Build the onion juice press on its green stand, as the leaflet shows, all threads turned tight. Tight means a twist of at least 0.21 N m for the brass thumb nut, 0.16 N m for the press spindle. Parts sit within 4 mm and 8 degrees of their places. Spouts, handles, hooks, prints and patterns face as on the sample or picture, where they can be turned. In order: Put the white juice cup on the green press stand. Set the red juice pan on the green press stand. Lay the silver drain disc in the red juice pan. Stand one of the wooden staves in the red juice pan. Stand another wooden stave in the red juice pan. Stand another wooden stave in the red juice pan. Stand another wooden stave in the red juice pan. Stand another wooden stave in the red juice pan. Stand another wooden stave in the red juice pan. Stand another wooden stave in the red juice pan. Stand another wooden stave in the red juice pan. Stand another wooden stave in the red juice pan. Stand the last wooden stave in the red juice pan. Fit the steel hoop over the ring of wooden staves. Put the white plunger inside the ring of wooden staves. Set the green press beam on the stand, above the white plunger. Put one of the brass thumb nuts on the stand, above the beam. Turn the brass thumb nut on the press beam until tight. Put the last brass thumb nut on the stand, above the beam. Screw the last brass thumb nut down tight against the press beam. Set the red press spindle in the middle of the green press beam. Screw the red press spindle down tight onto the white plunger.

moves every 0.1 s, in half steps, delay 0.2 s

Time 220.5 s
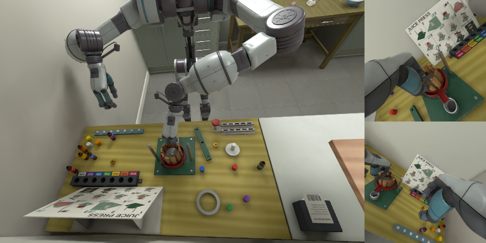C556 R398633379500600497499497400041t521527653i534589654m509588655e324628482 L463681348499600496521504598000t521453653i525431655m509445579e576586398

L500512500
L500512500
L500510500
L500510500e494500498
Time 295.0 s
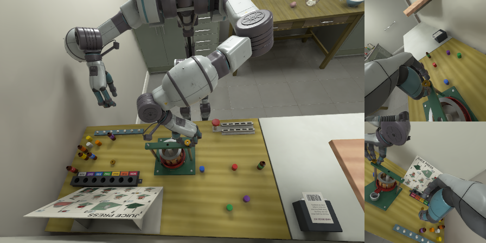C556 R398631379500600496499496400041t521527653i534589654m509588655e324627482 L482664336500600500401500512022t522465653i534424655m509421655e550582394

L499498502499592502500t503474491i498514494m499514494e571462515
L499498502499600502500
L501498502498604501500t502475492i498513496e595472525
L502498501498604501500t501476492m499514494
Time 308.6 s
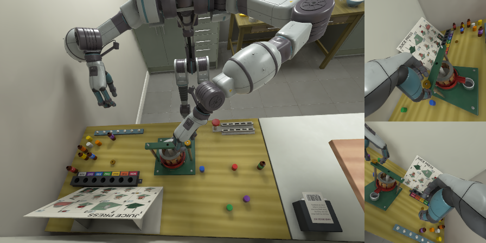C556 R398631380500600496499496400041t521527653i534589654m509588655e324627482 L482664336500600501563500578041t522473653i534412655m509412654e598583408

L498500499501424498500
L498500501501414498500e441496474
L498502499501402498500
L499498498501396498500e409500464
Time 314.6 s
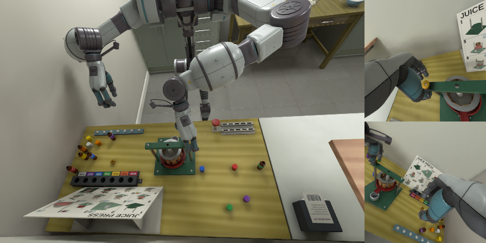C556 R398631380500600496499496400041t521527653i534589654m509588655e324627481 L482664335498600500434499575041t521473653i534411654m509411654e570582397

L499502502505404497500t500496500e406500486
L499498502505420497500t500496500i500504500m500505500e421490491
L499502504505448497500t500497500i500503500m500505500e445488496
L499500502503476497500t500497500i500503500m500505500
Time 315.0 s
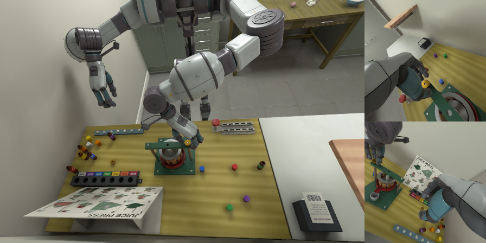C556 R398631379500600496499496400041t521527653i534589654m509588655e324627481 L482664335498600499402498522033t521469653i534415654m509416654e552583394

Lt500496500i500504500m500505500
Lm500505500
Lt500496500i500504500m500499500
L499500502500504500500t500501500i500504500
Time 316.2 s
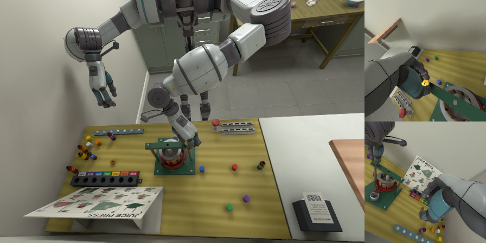C556 R398631380500600496499496400041t521527653i534589654m509588655e324627482 L482664336501600501442500581017t523461652i533426654m509422654e568573398

L503500497499602504500e598498534
L503500497499602504500
L503500497499592504500e570502530
L501500496499578504500e542486521
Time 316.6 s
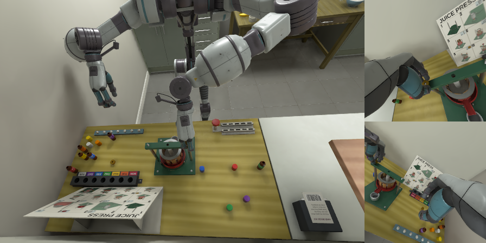C556 R398631380500600496499496400041t521527653i534589654m509588655e324627482 L482664336501600501514499599016t523461653i533426653m508423654e587572404

L501500496499568502500
L501500496501562502500
L502500494501554502500
L500500494499550504500
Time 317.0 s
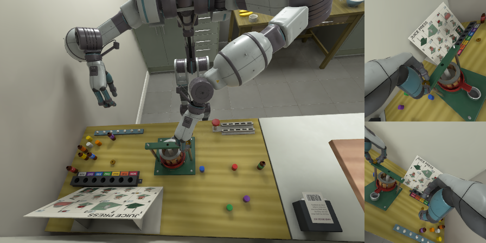C556 R398631380500600496499496400041t521527653i534589654m509588655e324627482 L482664337501600500558499581016t523461653i533426653m508423654e594570408

L500500494499550504500
L500502494499552502500t499476492e520586498
L500502494500556500500e514616496
L500504494502558501500e502622494
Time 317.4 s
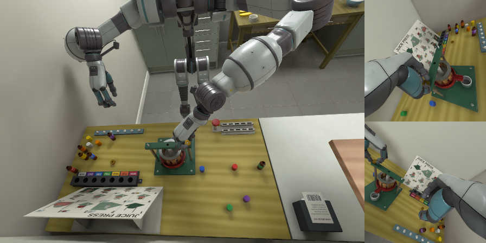C556 R398631380500600496499496400041t521527653i534589654m509588655e324627482 L482664337500600500584500554015t524461653i533426653m508424654e597580408

L500504494501558502500t498484495i499505498m500507497e484606491
L500504494502558501500t499496499i500501499m500502499
L499504496502552501500t500501500i500499500m500499500
L497504495502530501500
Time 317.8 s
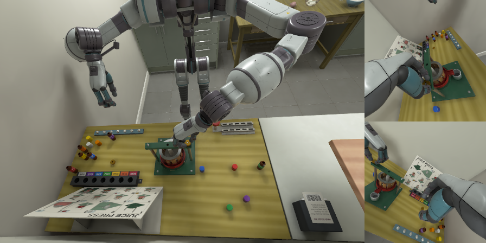C556 R398631380500600496499496400041t521527653i534589654m509588655e324627482 L482664337500600500599500514016t524461653i533426653m508424654e595600406

L499504496500502500500t499501500m500499500
L501502498500472500500i500499500m500498500
L501502498500450500500t499502499i500497500m500496500
L501500498502440501500t498507499i500491500m500492500e531448514
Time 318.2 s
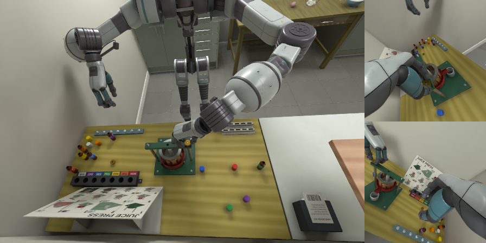C556 R398631380500600496499496400041t521527653i534589654m509588655e324627482 L482664336500600500600500499020t525464653i533424653m508423654e594602405

L498500499501438502500t498510500i500487501m501491501
L498498499499440502500t498507501i500489501e518438510
L499502502500442500500t499503501i500496501e506438506
L499498502500442500500t499500500m501498500e496436501
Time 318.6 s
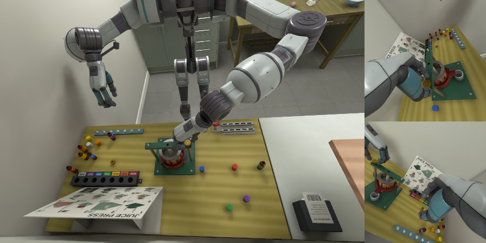C556 R398631380500600496499496400041t521527653i534589654m509588655e324627482 L482665336500600501588500547041t522473653i534411654m508413654e599591408

L498498501500444500500
L499502502500444500500i500501500
L501500498500438500500
L501498498500430500500e472490487
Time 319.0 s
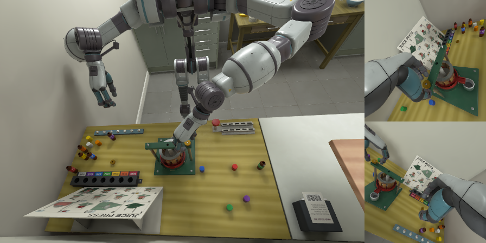C556 R398631380500600496499496400041t521527653i534589654m509588655e324627482 L482665336499600501566500575041t521473653i533411655m509411654e598582408

L498500499501424498500
L496500501501412498500e439496473
L498502499501402498500
L499500498501398496500e407500463
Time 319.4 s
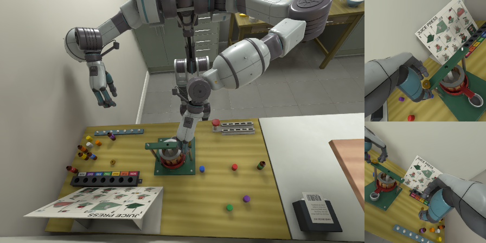C556 R398631380500600496499496400041t521527653i534589654m509588655e324627482 L482664336498600501510499600041t521473653i533411655m509411654e590581404

L500502500501396496500
L498500499501396496500e393512467
L499502502503396497500t500498500i500502500m500503500
L499502502504396495500t500496500i500505500m500505500e392504478
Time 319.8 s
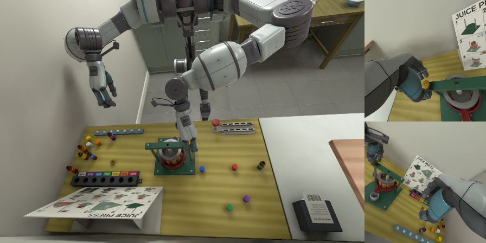C556 R398631380500600496499496400041t521527653i534589654m509588655e324627481 L482664335498600500439499579041t521473653i533411655m509411654e572582397

L499502504504400495500t500496500i500505500m500505500e398498484
L497498503503416497500t500496500i500505500m500505500e419498490
L499500504503438497500t500497500i500505500m500505500e439492494
L501500502502468499500t500497500i500505500m500505500
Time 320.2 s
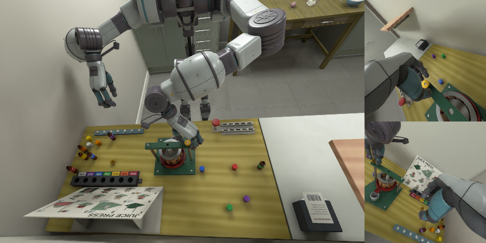C556 R398631380500600496499496400041t521527653i534589654m509588655e324627481 L482664335499600499404499527033t521469653i533416655m509416654e553583394

L500498500502490499500t500497500i500505500m500505500
Lt500496500i500505500m500501500
Lt500496500i500505500m500499500
Lt500496500i500505500
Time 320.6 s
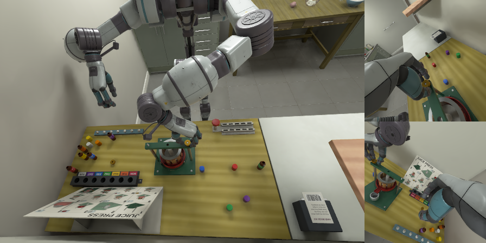C556 R398631380500600496499496400041t521527653i534589654m509588655e324627482 L482664336500600500400500506023t522466653i533423655m509421655e549582393

L499502502500518500500t500499500i500501500m500502500
L500502500500544500500t500491498i499505498m499507498e527476506
L500500500500570500500t501483495i498510496m499511496
L499498502499590502500t502474491i498514495m499513495e567462514
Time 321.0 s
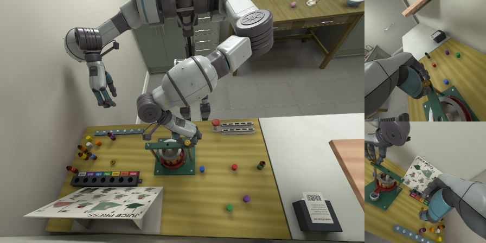C556 R398631379500600496499496400041t521527653i534589654m509588655e324627482 L482665335500600501402500521019t522463653i534425655m509422655e551580394

L499500502499600502500i498513495
L502498501498602501500i498514495m499513494e594470522
L502498501498604501500
L502498501499604502500e601488531
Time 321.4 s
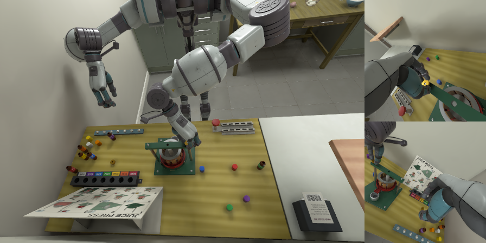C556 R398631380500600496499496400041t521527653i534589654m509588655e324627482 L482665336500600501432500573016t522461653i534426654m509422655e567573397

L502498499499604502500
L502498499499602504500e593502537
L504498499499592504500
L503498497499580504500e549486525
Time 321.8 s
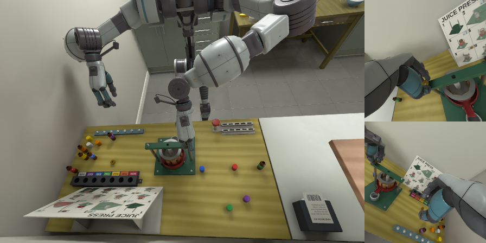C556 R398631380500600496499496400041t521527653i534589654m509588655e324627482 L481665336501600501502499600016t522461653i534428654m508423654e586572404

L503500497501570502500
L504498495501562502500e521494513
L504500495501556504500
L502498494499550504500
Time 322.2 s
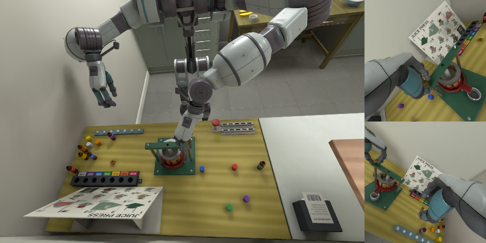C556 R398631380500600496499496400041t521527653i534589654m509588655e324627482 L482665337501600501556499583015t523461653i535428654m508423654e593570407

L502498494499548502500
L500498494499552502500e520578498
L500500492499554502500t500475491m500512495e520612498
L502500492501556502500e507622496
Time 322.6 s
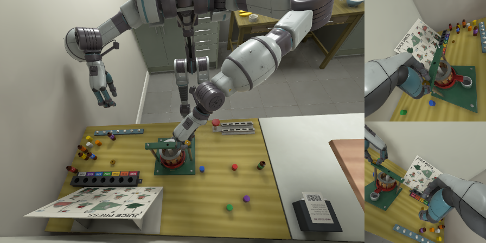C556 R398631380500600496499496400041t521527653i534589654m509588655e324627482 L482665337501600500583499555015t523461653i535428654m508423654e597579408

L502500492502558501500t499481494i498509497m500508497e488610492
L502502492502558501500t499494498i499503499m500503499e472582487
L500502494500556500500t500501500i499500500m499500500e463548485
L500502494500536500500i499500500
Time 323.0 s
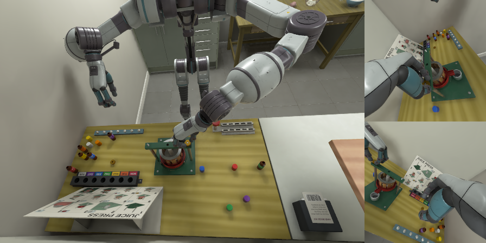C556 R398631380500600496499496400041t521527653i534589654m509588655e324627482 L482665337500600500599500516016t524462653i535427654m509424654e595601406

L502502494502508501500t499500500m500499500
L502502494502476501500t498500500i500500499m500498500
L501502496502452501500t497502500i500498499m500496500
L501500496500440500500t496506500i500492499m500493500e533448514
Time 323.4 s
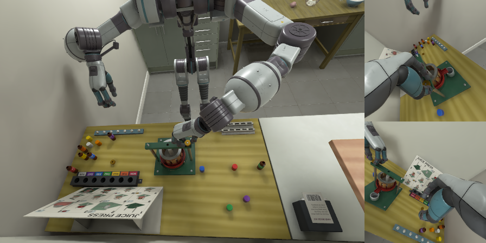C556 R398631380500600496499496400041t521527653i534589654m509588655e324627482 L482665336500600500600500498020t526464653i535425655m508423654e594603405

L501498498499438502500t496510500i500485500m501490500e528432513
L498496501499440502500t498508500i499487500
L499500502500440500500t499503500i499494501e508444507
L500500500500442500500i499500500e498438501
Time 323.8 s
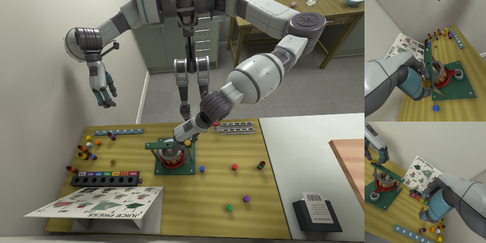C556 R398631379500600496499496400041t521527653i534589654m509588655e324627482 L482665336500600500592500540038t522472653i535414654m508414654e599591408

L498498499500444500500t500499500
L498500501500444500500i500501500
L500500500500438500500
L501498498500432500500e476490489
